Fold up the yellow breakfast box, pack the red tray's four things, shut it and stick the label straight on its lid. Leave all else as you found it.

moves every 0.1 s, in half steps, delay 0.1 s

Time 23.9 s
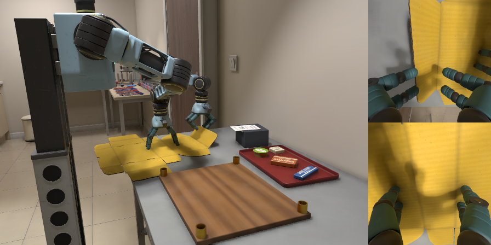C514 R466596547500600501405500470112t518435631i519567631m481565631r481435631e488515478 L509586569494600497409493460037t519528612i519475609m481475609r481528613e445511599

Ri500491503 L460490482i500501499m500501500
Rm500492503 L469498486i500500501m500499501
L480504490i500499502m500498503
Rt500500501r500498499 Li500498503m500497503
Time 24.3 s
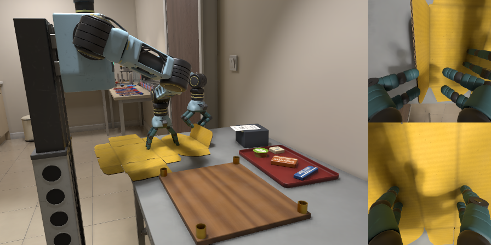C514 R466596547500600501405500470112t519435630i519566631m481565631r481435631e488516478 L505584567493600497409493460036t519528612i519476608m481476608r481528613e442510602

Ri500491503 Li500497504m500496504
Rt500500501m500493503 Li500497504m500496504
Rr500498500 Li500497504m500496505
Li500497504m500496504
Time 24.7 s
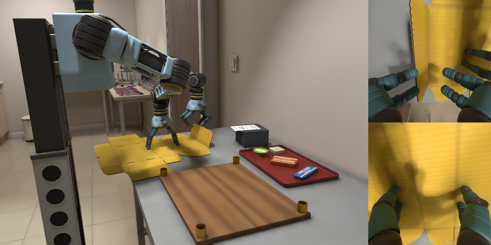C514 R466596547500600500405500470112t519434631i519566631m481565632r481434631e488516478 L505583567494600497409493460039t519528612i519473611m481473611r481528613e442510602

Rr500498500 L497514496i500497503
L511516504m500497503
Rm500494502 L531518512
Rt500499500r500498499 L546520517
